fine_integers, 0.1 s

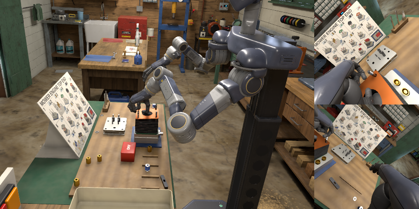R 393 -272 227, 0 0 -100, 100 9 0, 96, tips 15 -26 115, 21 120 115, 4 121 117, -12 121 112, -28 116 93. L 485 -11 146, -3 0 -100, -99 16 3, 13, tips 17 -27 107, 17 -66 109, 6 -45 63, -10 -43 56, -22 -42 51. Base. Camera 456 1158 722, -4 -91 -41, -100 2 6
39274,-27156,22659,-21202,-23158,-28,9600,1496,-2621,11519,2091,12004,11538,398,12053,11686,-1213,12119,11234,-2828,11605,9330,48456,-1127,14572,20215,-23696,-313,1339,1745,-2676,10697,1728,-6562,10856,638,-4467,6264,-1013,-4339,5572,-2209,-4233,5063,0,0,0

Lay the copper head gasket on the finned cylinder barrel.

39260,-27168,22658,-21202,-23160,-21,9600,1500,-2643,11508,2087,12035,11522,403,12009,11689,-1220,12100,11243,-2865,11719,9216,48385,-1070,13838,20206,-23701,-316,29,1774,-3114,10448,1854,-5893,10514,639,-4469,6256,-1025,-4358,5556,-2153,-4190,5072,-1,2,-1
